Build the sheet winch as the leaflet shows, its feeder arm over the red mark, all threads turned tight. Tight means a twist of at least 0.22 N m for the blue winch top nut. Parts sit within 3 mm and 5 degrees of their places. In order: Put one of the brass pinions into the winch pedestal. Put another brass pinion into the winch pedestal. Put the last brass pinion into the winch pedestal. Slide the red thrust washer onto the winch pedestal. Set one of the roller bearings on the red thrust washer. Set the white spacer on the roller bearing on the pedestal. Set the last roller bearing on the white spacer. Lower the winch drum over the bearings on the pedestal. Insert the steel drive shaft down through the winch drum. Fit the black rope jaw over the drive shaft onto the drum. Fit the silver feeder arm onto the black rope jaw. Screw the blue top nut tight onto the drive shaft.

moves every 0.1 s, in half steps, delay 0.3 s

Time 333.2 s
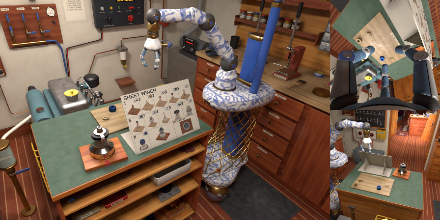C532 R485613550500600500446500416055t500464646i531518647m469518647e559562585

B507438512
B507441511
B506446510
B505452509
B505460507
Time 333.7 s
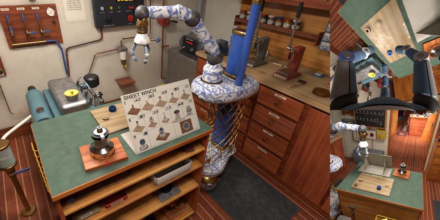C532 R469613571500600500450499414055t500464646i531518647m469518647e542562608

B504468506
B502478504
B501488502
hold
hold
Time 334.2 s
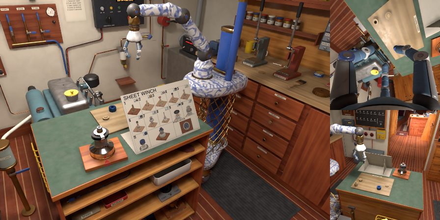C532 R458613585500600499452500412055t500464646i531518647m469518647e528562625

hold
hold
hold
hold
B501500500
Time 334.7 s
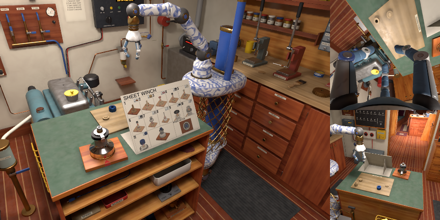C532 R457613586500600500452500412055t500464646i531518647m469518647e527562627

B507500500
B516500499
B525500498
B529500498
B527500498
B520501499
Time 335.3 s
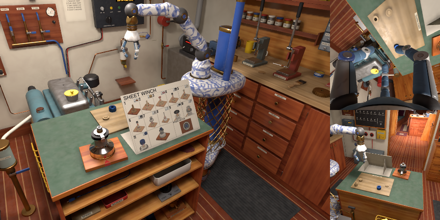C532 R453612584500600499452499412055t500464646i531518647m469518647e524562626

hold
hold
hold
hold
hold
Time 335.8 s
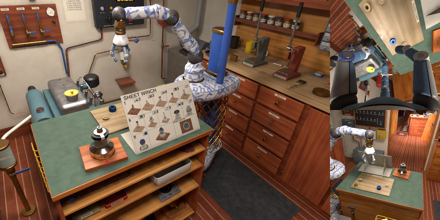C532 R441615573501600500453501412055t500464646i531518647m469518647e516560620

hold
R500504510
hold
R504502508
hold
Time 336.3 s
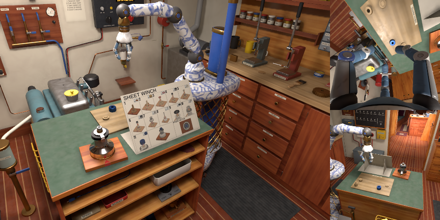C532 R445612575500600500453500412055t500464646i531518647m469518647e520557621

hold
R500510506 B500500501
R494522504500498500500
R484544498500496500500
R486558488500496500500
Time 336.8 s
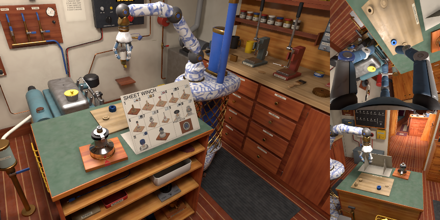C532 R445613577500600500452500412055t500464646i531518647m469518647e519557622

R485576481498494502500
R471594479498492500500
R465604479500492500500
R467606477500492500500
R469606477500492502500
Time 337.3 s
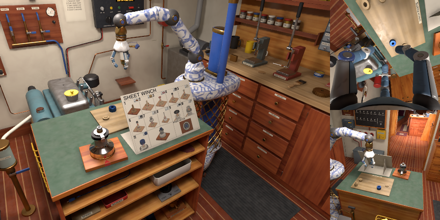C532 R440627573500600500456500410055t500464646i531518647m469518647e514561620

R469606477498492502500
R469606477498492502500
R471606477498492500500
R475600479500494502500
R481590483500494502500
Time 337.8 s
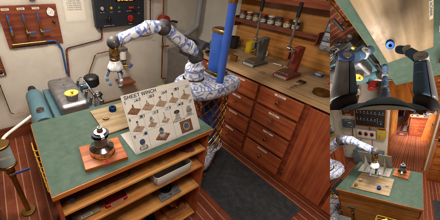C532 R430654565501600500463500407055t500464646i531518647m469518647e503574613

R486574490498494502500
R492558496498496500500
R498540500
R504526502
R508512506
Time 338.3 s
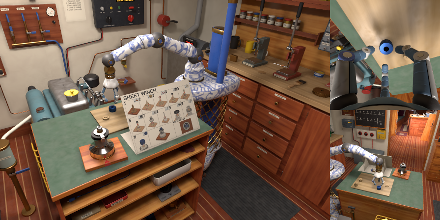C532 R423677559501600500468500405055t500464646i531518647m469518647e494591606

R508506508
R510504508500498500500
hold
hold
hold
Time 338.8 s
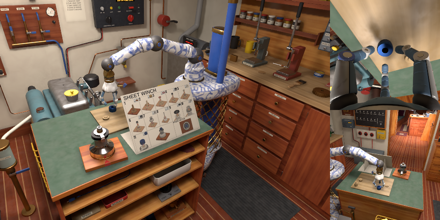C532 R422681558501600500468500405055t500464646i531518647m469518647e492596605

hold
R512506510
R512506512
R512506512
hold
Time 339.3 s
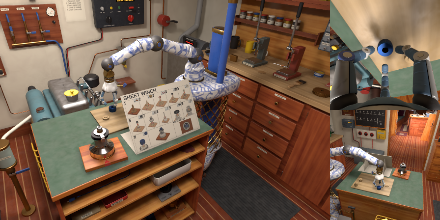C532 R422681558500600500469500405055t500464646i531518647m469518647e492596605

hold
R514512506500500500500
R514520502
R512532502
R510540504
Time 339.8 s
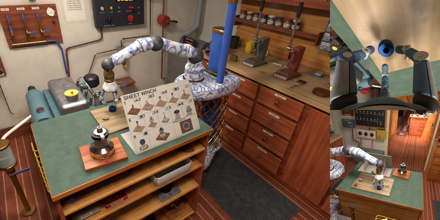C532 R422681559500600500469500405055t500464646i531518647m469518647e492596605

R508536508
R506524506
hold
R508504506
hold
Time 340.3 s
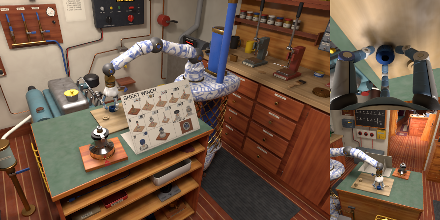C532 R423689558501600500469500405055t500464646i531518647m469518647e491599604

Rt500505500i495497500m505497500
Rt500511500i490494500m510494500
Rt500512500i489494500m511494500
Rt500509500i489494500m511493500
Rt500505497i492495496m508495496
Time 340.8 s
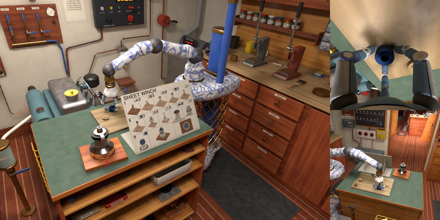C532 R423690558500600500469500405050t500467647i528516647m471517647e491599604

Rt500515493i480488489m521488489
Rt500525487i469482479m532482479
Rt500527486i468481478m533482478
Ri469481479
Rt500526487i469481480
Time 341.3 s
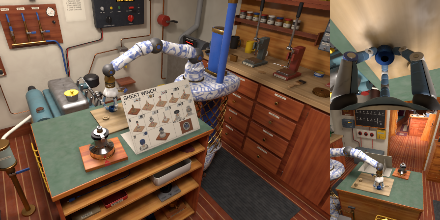C532 R423690558500600500469500405040t500472647i524514647m476513647e491599604

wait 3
R512504508
hold
hold
R512494508
R512484510
R516466515500496500500
R521450519500488500500
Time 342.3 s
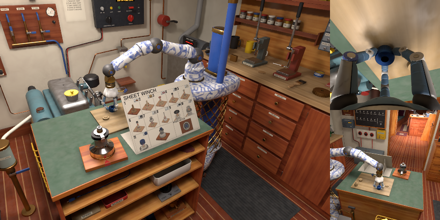C532 R423690558500600500469500405039t500473646i523514646m476513647e491599604

R527430525500482500500t500525488i470480480m533483479
R531416529500478500500
R533406531500476500500
R531400531500474498500
R533398531500474498500
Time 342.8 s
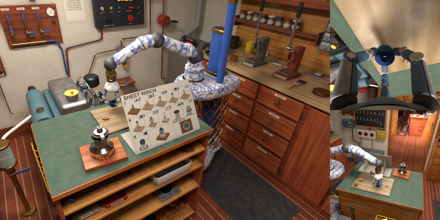C532 R425679560499600500476499403039t500473646i523514646m476513647e494589607

R533400533502474500500
R533400533502474500500
R533398533500472498500
R531400533500472498500
R531402533500474500500
